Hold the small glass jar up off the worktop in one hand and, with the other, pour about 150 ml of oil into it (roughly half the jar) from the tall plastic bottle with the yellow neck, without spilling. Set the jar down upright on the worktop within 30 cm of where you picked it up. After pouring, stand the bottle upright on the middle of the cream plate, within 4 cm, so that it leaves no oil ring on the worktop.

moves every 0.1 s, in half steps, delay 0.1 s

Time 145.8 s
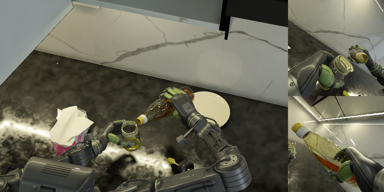C550 R502847532447560559470421554042t516520623i521576624m504578624r488576621l472589609e548802428 L473859504597522505505502400057t515495624i521424625m504422625r488421622l473423609e359855443

R471484515513500484500
R473482514513500484500
R482482507510500487500t501522495i499488499m500495500r500497500l500497501
R492484499508500491500
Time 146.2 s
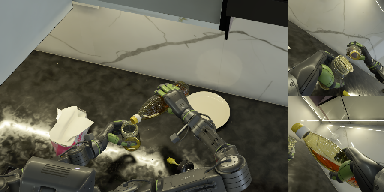C550 R497845536454560565461420546042t516520623i521576624m504578624r488576621l472590609e549804429 L473859504597522505505502400057t515495624i521424625m504422625r488421622l473423609e359855443

R499486496505500493500
R500488497503500495500
Rt500521496i500487499m500498500r500497500 Lt501475498r500503499
R499494496
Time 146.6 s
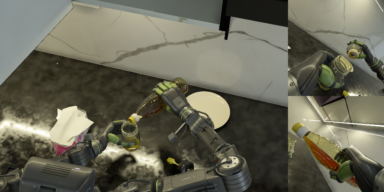C550 R497843536456560567458420543038t517522623i521576625m504573624r487576621l472589609e549804429 L473859504597522505505502400057t515495624i521424625m504422625r488421622l473423609e359855443

R499494496
R497494497502500499500
R497494497t500523495i500487498r500497499
hold
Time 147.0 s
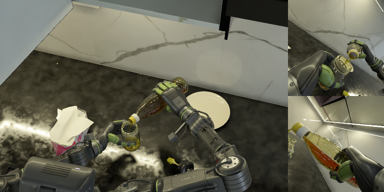C550 R497842536457559568457420543038t517521623i521575625m504572624r487575622l472589609e549804429 L473859504597522505505502400057t515495624i521424625m504422625r488421621l473423609e359855443

hold
R497494497
hold
R499494496500500497500
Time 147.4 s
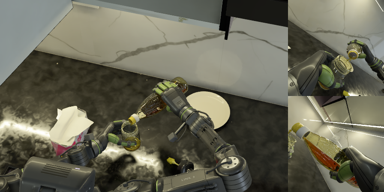C550 R497842536457559568457420543037t516521623i521575624m504572624r487575621l472589609e549804429 L473859504597522505505502400057t515495624i521424625m504422625r488421621l473423609e359855443

R499494496
hold
R497494497
R499494498502500499500
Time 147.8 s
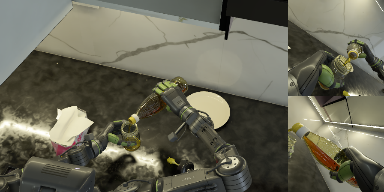C550 R497842536457560568457421542037t516521623i521575624m504572624r487575621l472589609e549803428 L473859504597522505505502400057t515495624i521424625m504422625r488421621l473423609e359855443

hold
R497494497
hold
hold
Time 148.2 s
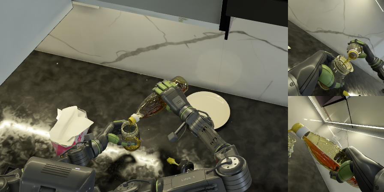C550 R497841536458559568456420542037t516521623i521575624m504572624r487575621l472589609e549803428 L473859504597522505505502400057t515495624i521424625m504422625r488421621l473423609e359855443

R499494496502500499500
hold
hold
R497494497
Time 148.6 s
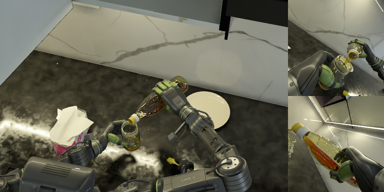C550 R497841536458559569456420541037t516521623i521575624m504572624r487575621l472589609e549803428 L473859504597522505505502400057t515495624i521424625m504422625r488421621l473423609e359855443

R497494497500500497500
hold
hold
R499494498
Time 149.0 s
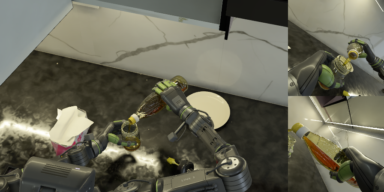C550 R497841536458559569455421541037t516521623i521575624m504572624r487575621l472589609e549803428 L473859504597522505505502400057t515495624i521424625m504422625r488421621l473423609e359855443

hold
hold
hold
hold
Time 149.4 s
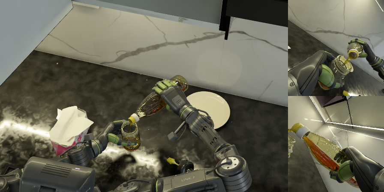C550 R497840536458559569455421541037t516521623i521575624m504572624r487575621l472589609e549803428 L473859504597522505505502400057t515495624i521424625m504422625r488421621l473423609e359855443

hold
hold
Lt502475498r500503500
hold
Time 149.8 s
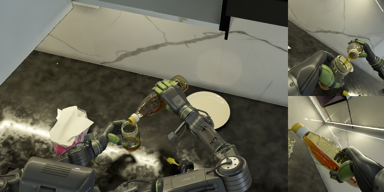C550 R497841536458559569455421541037t516521623i521575624m504572624r487575621l472589609e549803428 L473859504597522505505502400057t515495624i521424625m504422625r488421621l473423609e359855443

hold
hold
hold
hold
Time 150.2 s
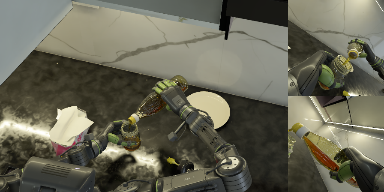C550 R497841536458559569455421541037t516521623i521575624m504572624r487575621l472589609e549803428 L473859504597522505505502400056t516495624i521424625m504422625r488421622l473424609e359855443

R499496496502500499500
R499494496
R497492497502500499500
hold
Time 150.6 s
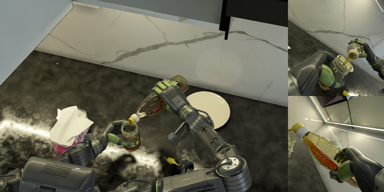C550 R497840536459559569455421540037t516521623i521575624m504572624r487575621l472589609e549803428 L473859504597522505505502400056t516495624i521424625m504422625r488421622l473424609e359855443

R497494497502500499500
R497494497
hold
R499494496
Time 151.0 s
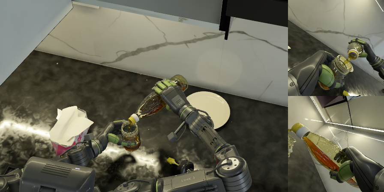C550 R497840536459559570454421540037t516521623i521575624m504572624r487575621l472589609e549803428 L473859504597522505505502400056t516495624i521424625m504422625r488421622l473424609e359855443

hold
hold
Lt500475498m501510497
hold
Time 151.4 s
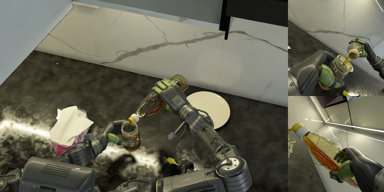C550 R497840536459559570454421540037t516521623i521575624m504572624r487575621l472589609e549803427 L473859504597522505505502400056t516495624i521424625m504422625r488421622l473424609e359855443

hold
hold
hold
hold
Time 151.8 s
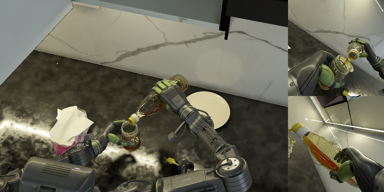C550 R497840536459559570454421540037t516521623i521575624m504572624r487575621l472589609e549803427 L473859504597522505505502400056t515495624i521424625m504422625r488421622l473424609e359855443

hold
hold
hold
hold
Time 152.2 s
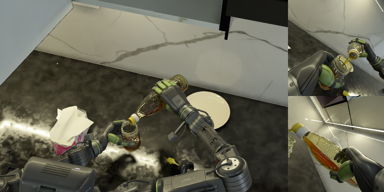C550 R497840536459559570454421540037t516521623i521575624m504572624r487575621l472589609e549803427 L473859504597522505505502400056t515495624i521424625m504422625r488421622l473424609e359855443

hold
R497494497500500497500
hold
hold
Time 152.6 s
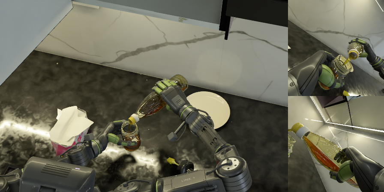C550 R497839536460559570453421539037t516521623i521575624m504572624r487575621l472589609e549803427 L473859504597522505505502400056t515495624i521424625m504422625r488421622l473424609e359855443

hold
hold
hold
hold
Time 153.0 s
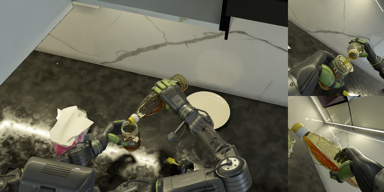C550 R497839536460559570453421539037t516521623i521575624m504572624r487575621l472589609e549803427 L473859504597522505505502400056t515495624i521424625m504422625r488421622l473424609e359855443

hold
hold
hold
hold
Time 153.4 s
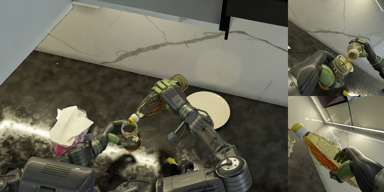C550 R497839536460559570453421539037t516521623i521575624m504572624r487575621l472589609e549803427 L473859504597522505505502400056t515495624i521424625m504422625r488421622l473424609e359855443

hold
hold
hold
hold
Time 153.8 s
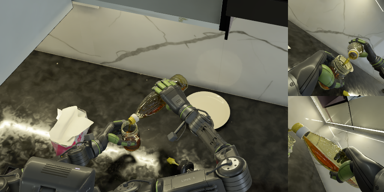C550 R497839536460559570453421539037t516521623i521575624m504572624r487575621l472589609e549803427 L473859504597522505505502400056t515495624i521424625m504422625r488421622l473424609e359855443

R499494498502500499500
hold
hold
hold
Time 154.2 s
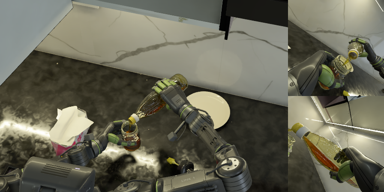C550 R497839536460559571453421539037t516521623i521575624m504572624r487575621l472589609e549803427 L473859504597522505505502400056t515495624i521424625m504422625r488421622l473424609e359855443

hold
hold
hold
hold
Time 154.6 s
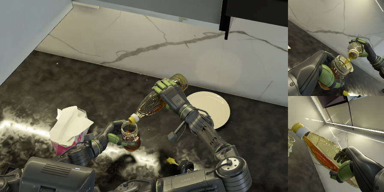C550 R497839536460559571453421539037t516521623i521575624m504572624r487575621l472589609e549803427 L473859504597522505505502400056t515495624i521424625m504422625r488421622l473424609e359855443

hold
hold
Lt499475498i499514498l501501500
hold
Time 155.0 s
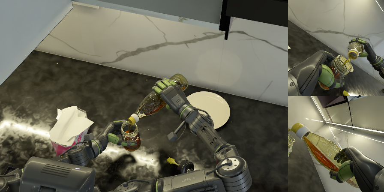C550 R497839536460559571453421539037t516521623i521575624m504572624r487575621l472589609e549803427 L473859504597522505505502400056t515495624i521424625m504422625r488421622l473424609e359855443

hold
hold
hold
hold
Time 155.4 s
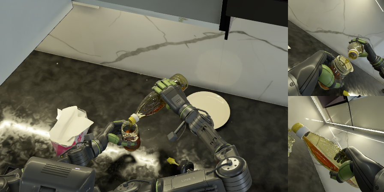C550 R497839536460559571453421539037t516521623i521575624m504572624r487575621l472589609e549803427 L473859504597522505505502400056t514495624i520424626m504422625r487421622l473423609e359855443

R499494496 Lt502475498m500509498
hold
hold
R497496497
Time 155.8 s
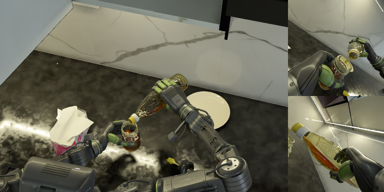C550 R497839536460559571453421539037t516521623i521575624m504572624r487575621l472589609e549803427 L473859504597522505505502400056t515495624i520424626m504422625r487421622l473423609e359855443

hold
R497496497502500499500
hold
hold
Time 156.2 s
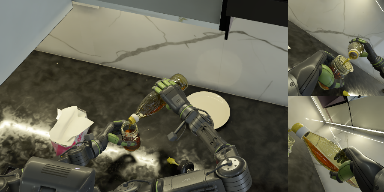C550 R497839536460558571452421538037t516521623i521575624m504572624r487575621l472589609e549803427 L473859504597522505505502400056t515495624i520424626m504422625r487421622l473423609e359855443

hold
hold
R499500498498500501500
R499512498492500509500
